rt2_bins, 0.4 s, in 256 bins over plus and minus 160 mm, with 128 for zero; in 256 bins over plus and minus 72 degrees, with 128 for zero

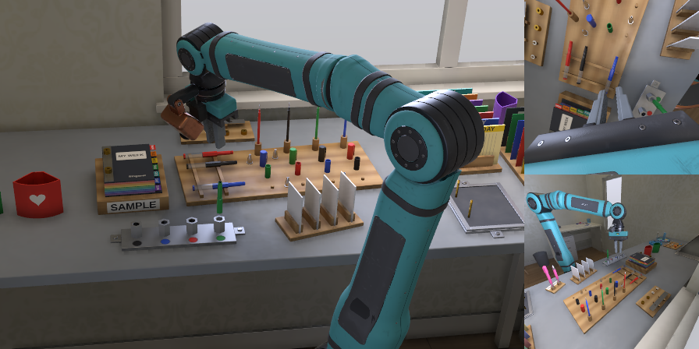R 365 319 156, 19 -7 -98, -59 -80 -6, 17. Camera -1189 -23 1047, 84 13 -52, 17 -98 3

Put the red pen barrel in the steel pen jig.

0 176 137 114 146 143 113 215
